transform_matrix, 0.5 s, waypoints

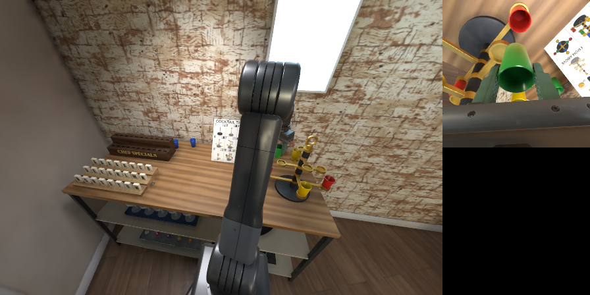R 566 -188 1047, 13 -14 -98, 77 64 1, 45. Base. Head 9 36. Camera -82 12 1487, 80 12 -58, 15 -99 0
matrix: -0.631 0.765 0.130 0.566 0.752 0.644 -0.144 -0.188 -0.194 0.007 -0.981 1.047; gripper: 0.045
base: 0.000 0.000 0.000
head: 0.149 0.620

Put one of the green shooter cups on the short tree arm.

matrix: -0.630 0.765 0.132 0.554 0.748 0.644 -0.160 -0.221 -0.207 -0.002 -0.978 1.026; gripper: 0.041
